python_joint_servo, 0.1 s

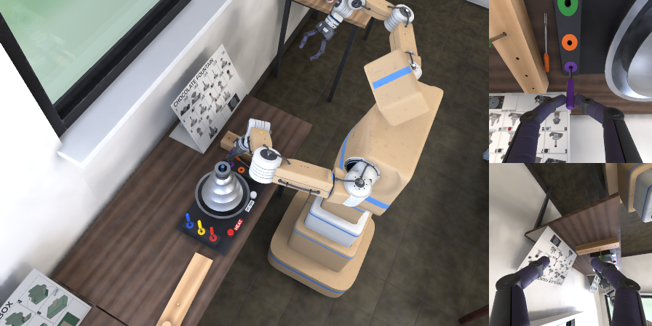R joints 97 71 -80 91 -73 26 -33, 446 -371 305, 32 55 -77, -87 50 0, 65, tips 0 -41 146, 0 41 147. L joints 99 21 -115 90 -57 -16 68, 524 184 149, 43 -3 -90, 1 100 -3, 9, tips 0 13 146, 0 -13 146. Torso joints 541. Base. Camera 104 993 1647, 20 -46 -87, -88 -48 5
right.servo_j([1.691, 1.246, -1.396, 1.582, -1.274, 0.462, -0.568])
right.gripper.move(0.065)
right.move_thumb(0.000, -0.041, 0.146)
right.move_index(0.000, 0.041, 0.147)
left.servo_j([1.724, 0.361, -2.011, 1.564, -0.988, -0.271, 1.180])
left.gripper.move(0.009)
left.move_thumb(0.000, 0.013, 0.146)
left.move_index(0.000, -0.013, 0.146)
torso.move(0.541)
base.move(0.000, 0.000, 0.000)

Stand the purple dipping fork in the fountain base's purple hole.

right.servo_j([1.691, 1.245, -1.397, 1.580, -1.274, 0.463, -0.569])
right.gripper.move(0.066)
right.move_thumb(0.000, -0.042, 0.146)
left.servo_j([1.721, 0.360, -2.012, 1.561, -0.986, -0.272, 1.177])
left.gripper.move(0.012)
left.move_thumb(0.000, 0.014, 0.145)
left.move_index(0.000, -0.016, 0.146)
